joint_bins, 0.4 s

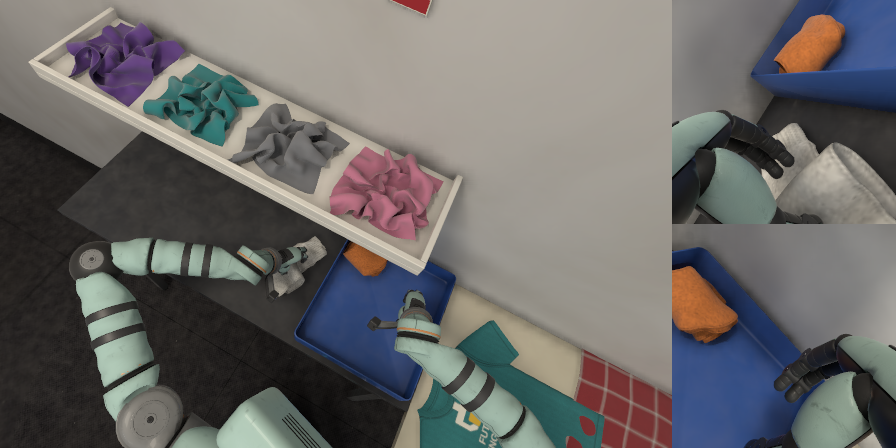R joints 124 67 -81 116 105 -95 108, 561 -113 952, 0 0 -100, 100 0 0, 43, tips 12 11 105, 17 67 105, 3 67 105. L joints 105 84 -85 124 76 -56 72, 566 186 845, 9 -4 -99, -92 38 -10, 42, tips 12 -12 104, 18 -67 105, 3 -67 105. Torso joints 101. Base. Camera 267 23 1776, 45 11 -89, 46 -88 12

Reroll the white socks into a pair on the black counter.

128 128 128 128 128 128 128 136 128 128 128 128 128 128 128 128 128 96 143 144 154 38 147 178 118 128 125 128 128 131 128 128 130 128 128 128 128 128
